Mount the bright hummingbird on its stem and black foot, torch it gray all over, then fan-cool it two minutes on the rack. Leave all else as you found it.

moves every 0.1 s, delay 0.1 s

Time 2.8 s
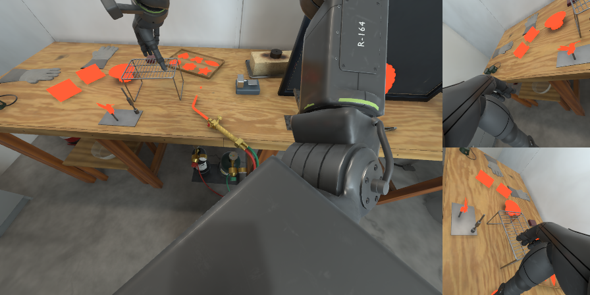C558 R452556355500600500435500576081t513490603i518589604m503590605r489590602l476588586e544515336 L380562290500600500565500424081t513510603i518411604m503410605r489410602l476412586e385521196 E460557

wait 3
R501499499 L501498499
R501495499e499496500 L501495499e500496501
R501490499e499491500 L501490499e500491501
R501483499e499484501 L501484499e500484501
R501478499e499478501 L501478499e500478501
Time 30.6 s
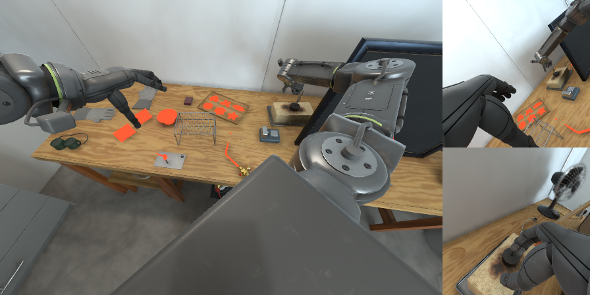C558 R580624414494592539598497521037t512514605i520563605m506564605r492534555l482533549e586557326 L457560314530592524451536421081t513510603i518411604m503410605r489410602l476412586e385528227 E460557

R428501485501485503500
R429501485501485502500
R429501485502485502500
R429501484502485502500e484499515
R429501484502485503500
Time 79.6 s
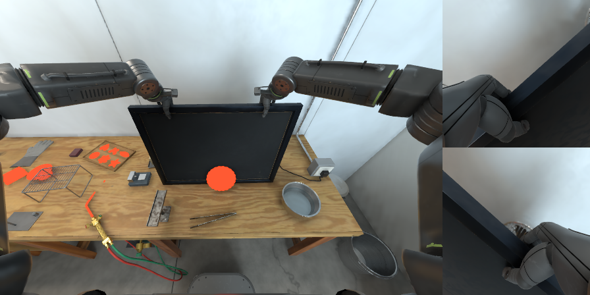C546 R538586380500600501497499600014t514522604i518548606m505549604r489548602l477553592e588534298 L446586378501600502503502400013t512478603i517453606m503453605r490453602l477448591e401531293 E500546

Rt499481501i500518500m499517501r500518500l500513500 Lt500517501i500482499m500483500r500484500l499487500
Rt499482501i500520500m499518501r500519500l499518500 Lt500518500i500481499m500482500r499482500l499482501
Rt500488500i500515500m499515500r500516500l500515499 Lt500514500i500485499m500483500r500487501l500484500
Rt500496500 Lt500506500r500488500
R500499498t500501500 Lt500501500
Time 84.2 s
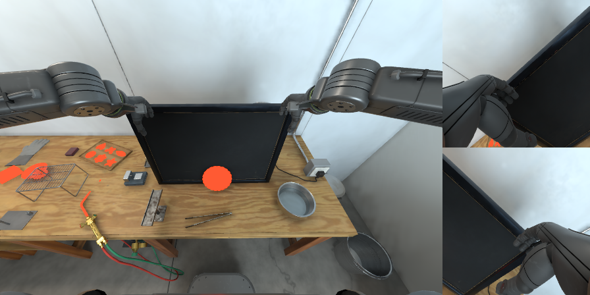C546 R548571346499599517496483599060t512503605i518575605m504575605r489576602l477577591e618532272 L441572343500599517504517402060t513497604i517424605m503424605r490424602l477424591e385530267 E500546

B500448500
B500455500
B500468500
B500483500
hold
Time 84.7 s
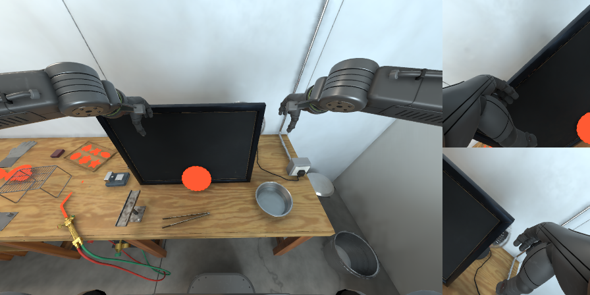C546 R546572346498599517496483599060t512503605i518575605m504575605r489576602l477577591e609531273 L439571343499599517504517402060t513497604i517424605m503424605r490424602l477424591e376531266 E500546

hold
hold
hold
hold
hold
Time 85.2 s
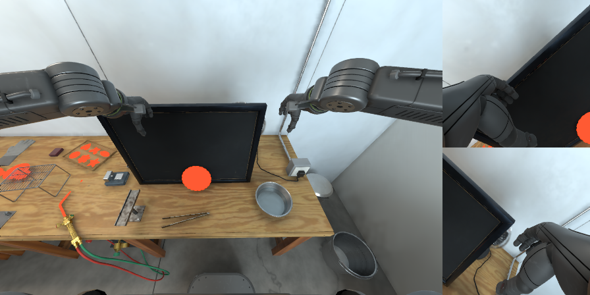C546 R547571346499599517496483599060t512503605i518575605m504575605r489576602l477577591e613531273 L440572343500599517504517402060t513497604i517424605m503424605r490424602l477424591e381531267 E500546

hold
hold
hold
hold
hold
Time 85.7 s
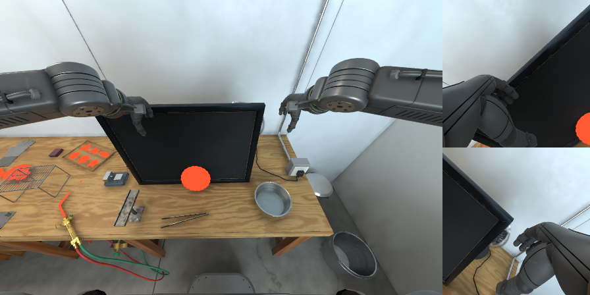C546 R547572346499599517496483599060t512503605i518575605m504575605r489576602l477577591e612531273 L439572343500599517504517402060t513497604i517424605m503424605r490424602l477424591e379531267 E500546

hold
hold
R500501499 L500501499
R500506499e499507501 L500506499e501507501
R500514499e499515501 L500514499e501515501
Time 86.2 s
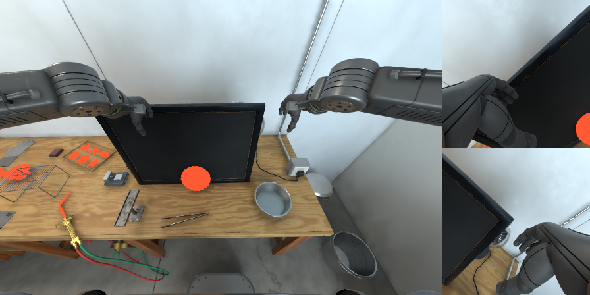C546 R547572346499599517496483599060t512503605i518575605m504575605r489576602l477577591e612531273 L439572343500599517504517402060t513497604i517424605m503424605r490424602l477424591e379531267 E500546

R500523498e500524501 L500523498e501524501
R500530499e500529501 L500530499e500529501
R500536499e500533502 L500536499e500532502
R500535499e500532502 L500535499e500532502
R500532498e500531501 L500532498e500530501
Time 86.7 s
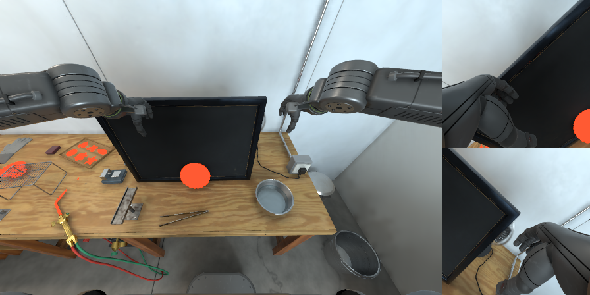C546 R547573347499599517496483599060t512503605i518575605m504575605r489576602l477577591e612532273 L439573343500599517504517402060t513497604i517424605m503424605r490424602l477424591e379531267 E500546

R500529498e500530501 L500529498e500529501
R500527498e499528501 L500527498e501528501
R500527498e499528501 L500527498e501528501
R500528499e499528501 L500528499e501529501
R500529499e499529501 L500528499e501529501
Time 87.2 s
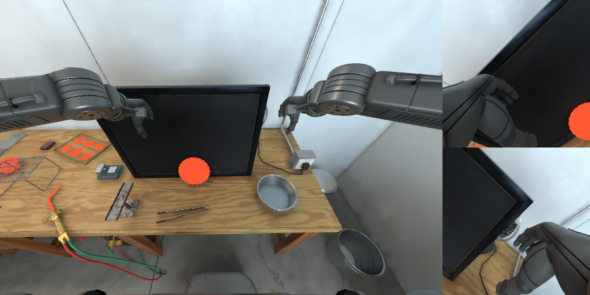C546 R547573346499599517496483598060t512503605i518575605m504575605r489576602l477577591e612532273 L439574343500599517504517402060t513497604i517424605m503424605r490424602l477424591e379531267 E500546

R500529499e499530501 L500529499e501530501
R500529499e500530501 L500529499e501530501
R500526499e499529500 L500526499e501529501
R500520499e499525500 L500520499e501525500
R500512499 L500512499
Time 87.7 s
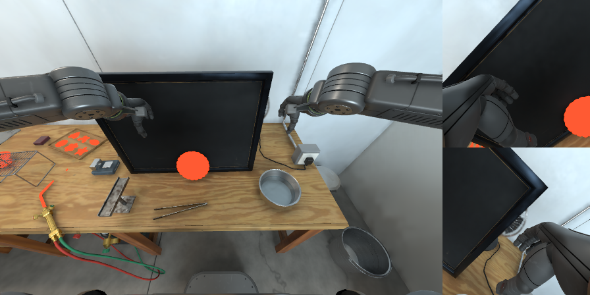C546 R547573346499599517496483599060t512503605i518575605m504575605r489576602l477577591e612532273 L439573343500599517504517402060t513497604i517424605m503424605r490424602l477424591e379531267 E500546

hold
hold
hold
hold
R500501499
R498502500500500501500
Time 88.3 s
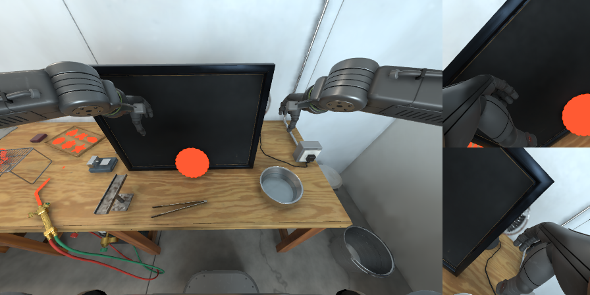C546 R547572347499599517496483599060t512503605i518575605m504575605r489576602l477577591e612531273 L439572343500599517504517402060t513497604i517424605m503424605r490424602l477424591e379531267 E500546

R493505503500499502500
R486509507500499505500e495508513
R478514512501498508500e493514519
R470519516500498511500e490519525
R462525518500497514500e487526530
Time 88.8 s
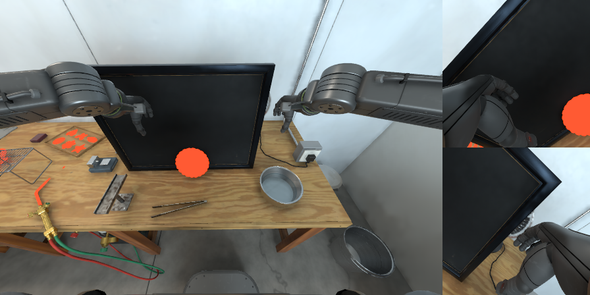C546 R542574349493598517496483598060t512503605i518575605m504575605r489576602l477577591e611533276 L439572343500599517504517402060t513497604i517424605m503424605r490424602l477424591e379531267 E500546

R454531518499497517500e485533533
R447537518498497521500e483544535
R442542516497497525500e479552535
R438546513495498529500e478561532
R436549509493500533500e477570526
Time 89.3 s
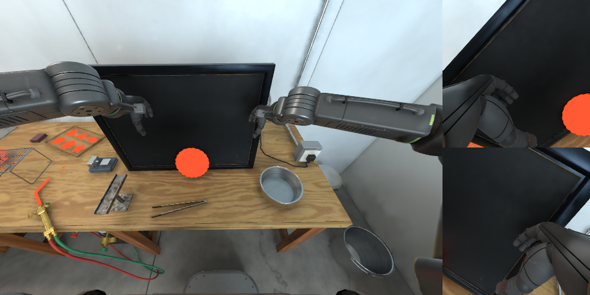C546 R523587356469594513496485599060t512503605i518575605m504575605r489576602l477577591e605545288 L439572343500599517504517402060t513497604i517424605m503424605r490424602l477424591e379530267 E500546

R437551505491502535500e475580519
R441553501489504537500e474585510
R448555498487507538500e473588500
R456556496485509538500e473589489
R465556494484512537500e473587479
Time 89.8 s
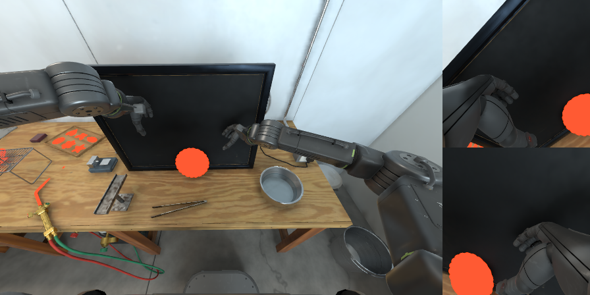C546 R499606358431572503503498600060t512503605i518575605m504575605r489576602l477577591e595573296 L439572343500599517504517402060t513497604i517424605m503424605r490424602l477424591e379530266 E500546

R474557492483514534500e474582470
R483557490483515531500e475575464
R491556489484515528500e477567459
R497553488485515524500
R501549487486515520500
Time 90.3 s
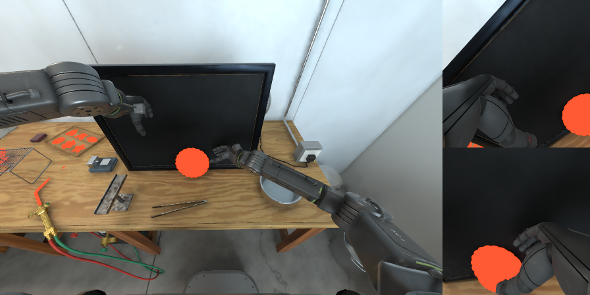C546 R489626355408538505516525596060t512503605i518575605m504575605r489576602l477577591e586603286 L439572343500599517504517402060t513497604i517424605m503424605r490424602l477424591e379530267 E500546

R504542487488513516500
R504534488490511512500
R504525491493508509500
R503515494
hold
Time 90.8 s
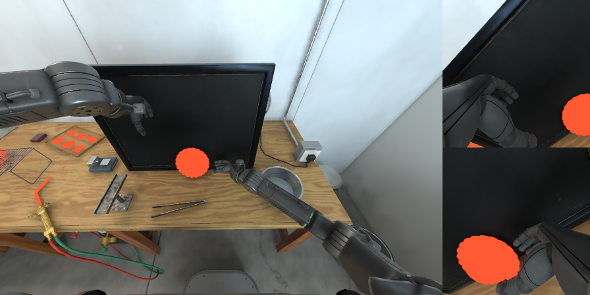C546 R489640352403521516523542588060t512503605i518575605m504575605r489576602l477577591e580618272 L439572343500599517504517402060t513497604i517424605m503424605r490424602l477424591e379531267 E500546

hold
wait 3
L502500499
L505501500500501499500
L511503501499503498500e503503508
L517504503499505497500e504506512
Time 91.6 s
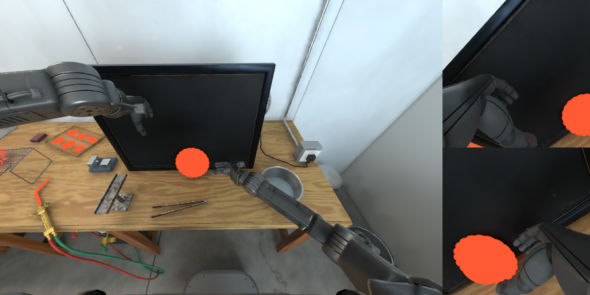C546 R490641351403520517524543587060t512503605i518575605m504575605r489576602l477577591e580619271 L440572343500599517503517402060t513497604i517424605m503424605r490424602l477424591e380530267 E500546

L524507505498507495500e505510517
L530509506498509493500e506513520
L537511507497511491500e508517524
L543513507496512489500e509522527
L548514506495513486500e511528530
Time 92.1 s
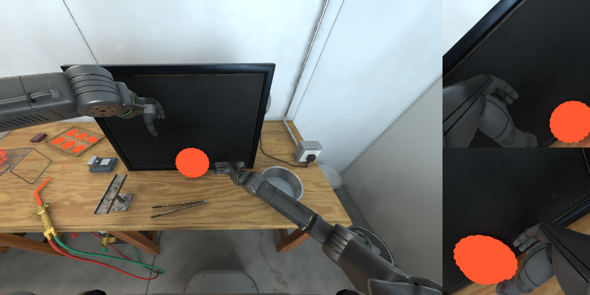C546 R490641351403520517524543587060t512503605i518575605m504575605r489576602l477577591e580619271 L449575346508599514495514401060t513497604i517424605m503424605r490424602l477424591e381534273 E500546

L553515506495513483500e512535531
L556515505495513479500e514542531
L557515504494513476500e513550528
L555514504493512473500e515556526
L551513505493510470500e515564520
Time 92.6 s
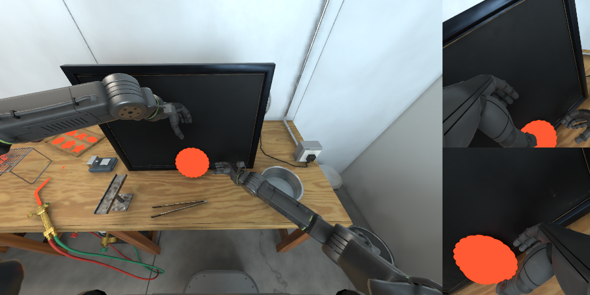C546 R490641351403520517524543587060t512503605i518575605m504575605r489576602l477577591e580619270 L469580348531595504481510402060t513497604i517424605m503424605r490424602l477424591e386546284 E500546

L545512506492506467500e516570514
L536512509491502464500e516575506
L524513513491498463500e516578497
L512516516490495462500e517582487
L499520517489491463500e517581478
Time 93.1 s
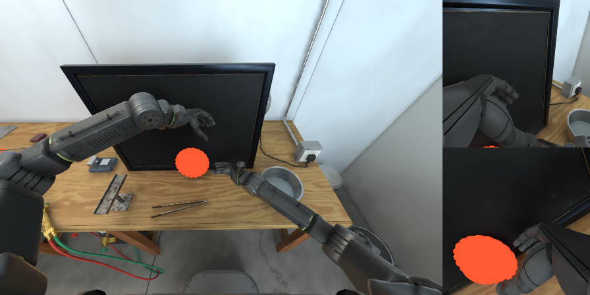C546 R490641351403520517524543587060t512503605i518575605m504575605r489576602l477577591e580619270 L488585351570571490477509403060t513497604i517424605m503424605r490424602l477424591e393578289 E500546

L487526516487488463500e517579469
L476533514486485465500e517575460
L465540512485482467500e517570452
L454547509484479470500e517563446
L445553506484477474500e516555442
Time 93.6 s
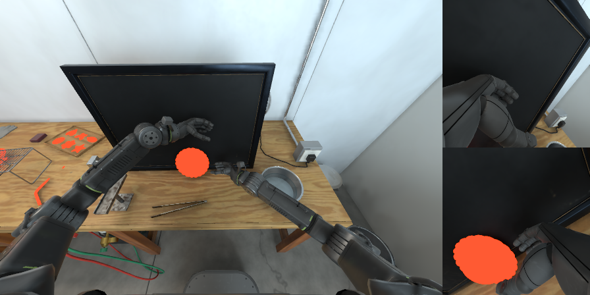C546 R490641351403520517524543587060t512503605i518575605m504575605r489576602l477577591e580619270 L484593357594534493493500400060t513497604i517424605m503424605r490424602l477424591e398601279 E500546

L439558501485476477500e515547440
L436561496486476481500e514539440
L435561490487477484500e513531442
L437558486487478487500e512524446
L442553482488480490500e511518451
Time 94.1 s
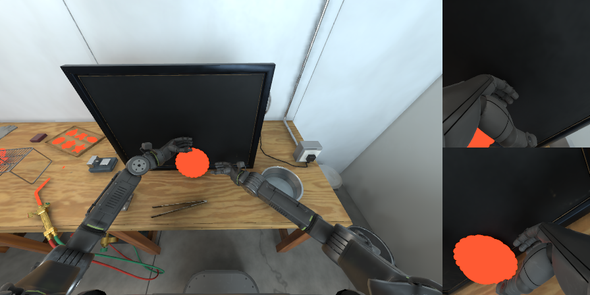C546 R490641351403520517524543587060t512503605i518575605m504575605r489576602l477577591e580619271 L461613359598505519520479404060t513497604i517424605m503424605r490424602l477424591e403619256 E500546

L449547481490482493500e509513458
L458539481492485495500e507509465
L468529484494488496500e505506474
L478519489e504503483
L488510493498496499500e502502491
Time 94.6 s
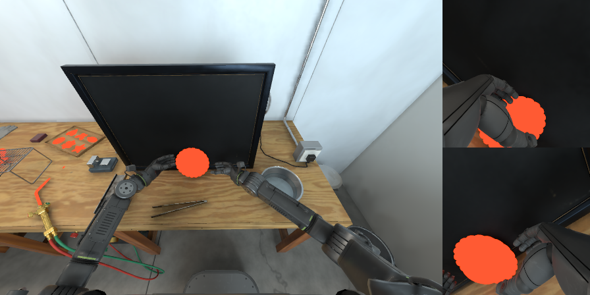C546 R490641351403520517524543587060t512503605i518575605m504575605r489576602l477577591e580619271 L442631353591499541538464415060t513497604i517424605m503424605r490424602l477424591e407624240 E500546

hold
hold
L500500499
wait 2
R500500500t500501500i499498500m500498500r500497500l499498501 Lt500497500i500504500m500502500r500502500l500502500
R500501500t500507500i499493500m500492500r500492500l499492501 L501499500t500491500i500510500m500508500r500508500l500508500
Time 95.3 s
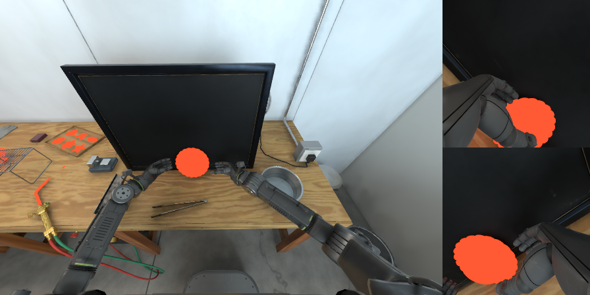C546 R490641351403520517524543587060t512503605i518575605m504575605r489576602l477576591e580619271 L438633352590499544540462417060t513497604i517424605m503424605r490424602l477424591e407625238 E500546

R500501502t500511500i500488500m500488500r500488500l500488500 L501500501t500487500i500513500m500512500r500512500l500512500
R500502503t500511500i500489500m500488500r500488500l500490499 L501501502t500488500i501508500m500512500r500512500
R500502504t500509500i500495500m500495500r500495500l500498499 L500502503t500497500i501504500m500505500r500505500l500502500
R500503504t500503500i500496500m500497500r500497500l500498500 L500503505t500497500i500503500m500504500r500503500l500501500
R500503505t500503500 L500504506i500502500m500501500
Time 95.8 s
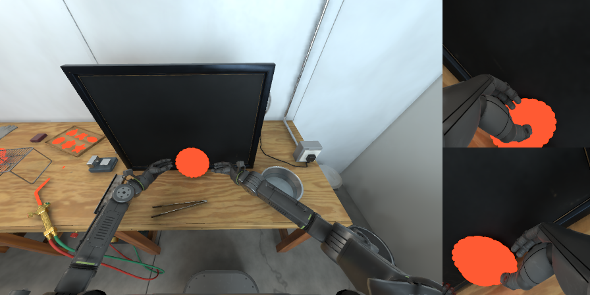C546 R490642353403520517524543587034t512516605i518563605m504562605r489563602l477564591e579619272 L438634353590499544540462417035t513485604i518437605m503437605r490437602l477435592e407625238 E500546

R499503507501501501500t501507498i500495499m500497499 L499507508t501484497i499508499m500504499
R498504510503505505500t500502500i500499500m499499500r500499500 L499510511499499500500t500498500i500500501m500501500
R497505512505509508500 L498512513t501488497i500506499m500504499
R496506514507513511500 L498514515t499506501i500497500m500499500
R496506516508514512500t500499500 L498514516500500500500i500498500
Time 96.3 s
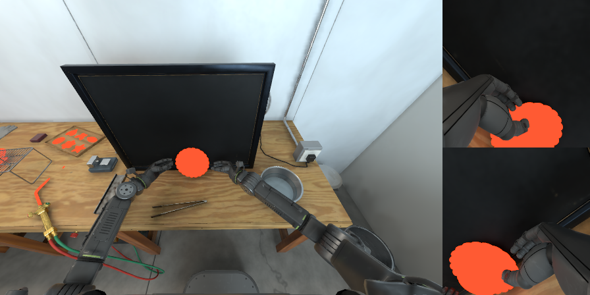C546 R489643357404515522526541587029t513519605i518560605m503560605r489561602l477563592e576621271 L438638357590499544541461417019t513474603i518443605m503441604r490438602l477437592e409626242 E500546

R496506515507514511500 L498513514m500498501
R497505512506511509500 L498510512
R499504507503508506500
L500503503
hold
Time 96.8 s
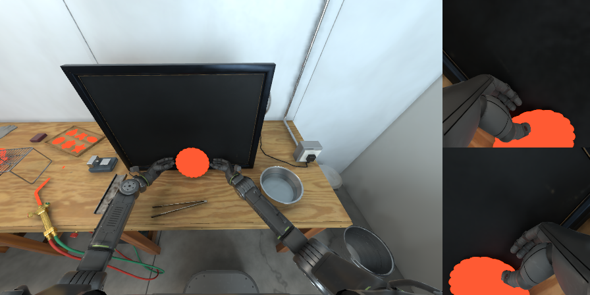C546 R488645362407501536534538586030t513518604i518560605m503560605r489561602l477563592e561628264 L437642362590499544540461417029t512481604i517440605m503439605r490438602l477437592e413626248 E500546

R501499499
hold
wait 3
R500499499
R499500500 L501500499
R498501500501500500500 L501502500
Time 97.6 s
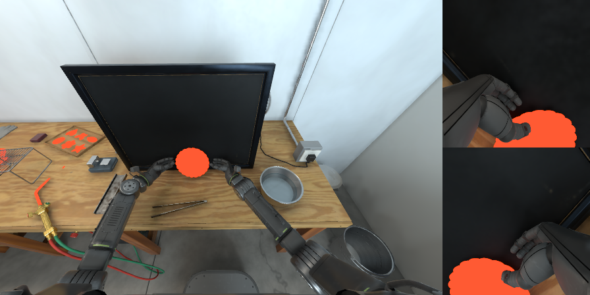C546 R488645362407500538535538586030t513518604i518560605m503560605r489561602l477563592e559629263 L437642362590499544540461417029t512481604i517440605m503439605r490438602l477437592e413626248 E500546

R497501501 L502504500
R496502501501501500500 L503505501501501500500
R495502501 L503506501
R495502500 L503505501
R494501500 L504504500
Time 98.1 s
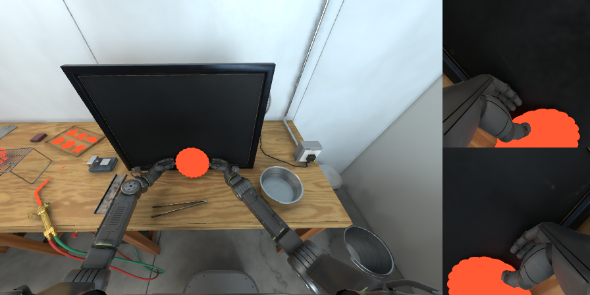C546 R486646363408500538535538586030t513518604i518560605m503560605r489561602l477563592e557629263 L438644362590499544540462417029t512481604i517440605m503439605r490438602l477437592e414627249 E500546

R495501499 L505504499
R494501499 L506503499
R494500499 L506503498
R494500499 L507502498
R494500499 L507502498
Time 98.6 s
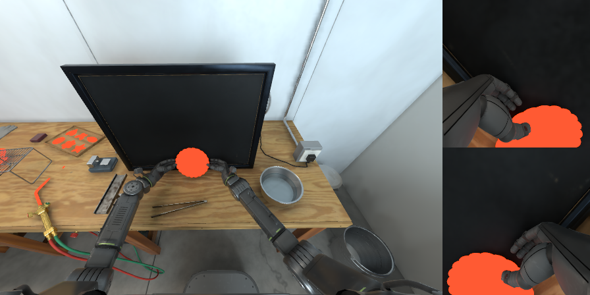C546 R484646363408500538535538586030t513518604i518560605m503560605r489561602l477563592e554629263 L439646362590499543540462416029t512481604i517440605m503439605r490438602l477437592e416628250 E500546

R494500499 L508501498
R495500498 L507501498
R495500498 L506501498
hold
hold
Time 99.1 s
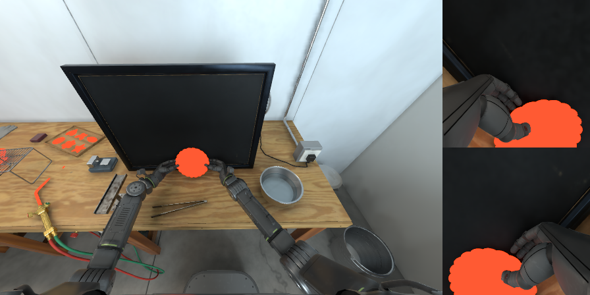C546 R481647363408500538535538586030t513518604i518560605m503560605r489561602l477563592e552629263 L442647362590499544540462416029t512481604i517440605m503439605r490438602l477437592e417628249 E500546

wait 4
R501499500
hold
hold
hold
R500500500t500503500i500497500m500497500r500498500l500497500 L502499500t500497500i500502500m500503500r500503500l500502500
R499500500t500505500i500494500m500495500r500495500l500495500 L503500500t500495500i500504500m500505500r500505500l500505500
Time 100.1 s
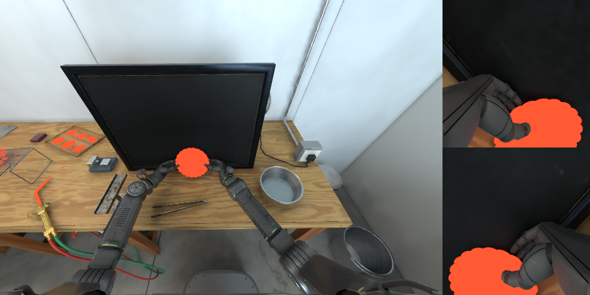C546 R481647363408500538535538586030t513518604i518560605m503560605r489561602l477562592e552629263 L442647362590499543540462416029t512481604i517440605m503439605r490438602l477437592e418628249 E500546

Rt500505500l500495500 Li500504500m500505500r500505500
Rt500505500i500494500m500495500r500495500l500495500 Lt500496500i500504500m500505500r500505500l500505500
Rt500504500i500494500m500495500r500495500l500495500 Lt500496500i500504500m500505500r500505500l500505500
Rt500504500i500494500m500495500r500495500l500495500 Li500504500m500505500r500505500l500505500
Rt500504500i500494500m500495500r500495500l500495500 Lt500496500i500504500m500505500r500505500l500505500
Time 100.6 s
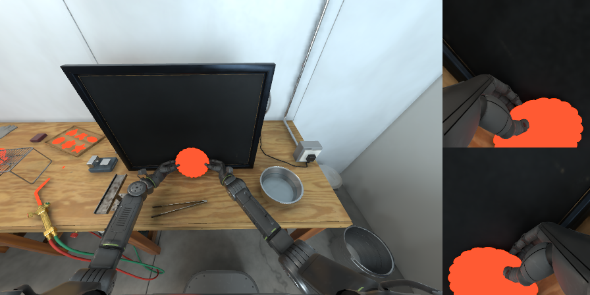C546 R481647363408500538535538586015t513525605i518552606m503553605r489554602l477555592e551629263 L442647362590499543540462416017t512475604i517445605m503446605r490446602l477444592e418628249 E500546

Rt500504500i500494500m500495500r500495500l500495500 Lt500496500i500504500m500506500r500505500l500505500
Rt500505500i500493500m500495500r500495500l500495500 Lt500496500i500504500m500506500r500505500l500505500
Rt500505500m500495500r500495500l500495500 Lt500496500i500505500m500506499r500506500l500505500
Rt500505500i500498499m500495500r500495500l500495500 Lt500495500i500505500m500501499r500506500l500505500
Rt500506500r500496500 Lt500494500i500505500r500500499l500505500
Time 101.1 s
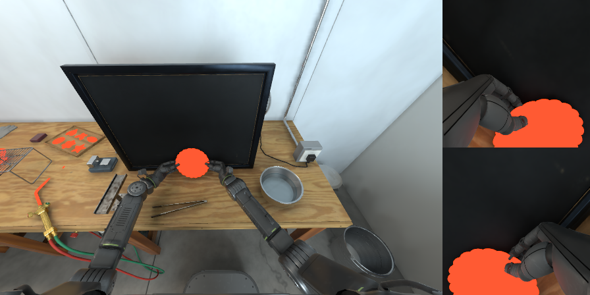C546 R481647363408500538535538586003t513530605i518545606m503546605r489546602l477547592e551629263 L442647362590499543540462416006t512471605i517451605m503453606r490453603l477452592e418628249 E500546

Rt500505498i500495498m501499499r500494500l500495500 Lt500493499i500500499
Rt501511495i499491497m501497498r501498499l500495500 Lt501494498i500504498m500502499r500502499l500501500
Rt501518492i499488496m501495497r501496498 Lt501488495i500507497m501504498r500502499l500501499
Rt501519492i499487495r501495498 Lt502483493i499511497m501506498l500502499
Rt501516493m500495497r501496498 Lt502483493i499511496m501506498r500503499
